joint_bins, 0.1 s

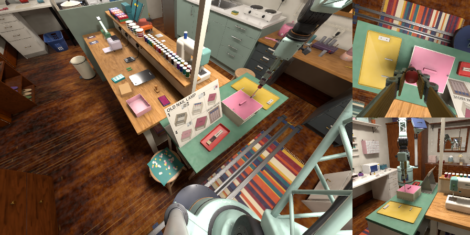R joints -4 38 90 0 52 112, 864 60 1069, 0 0 -100, -95 30 0, 31. Torso joints 149. Base. Camera 41 245 1565, 48 27 -83, 50 -87 0

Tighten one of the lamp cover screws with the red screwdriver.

128 128 128 127 129 160 0 128 128 128 128
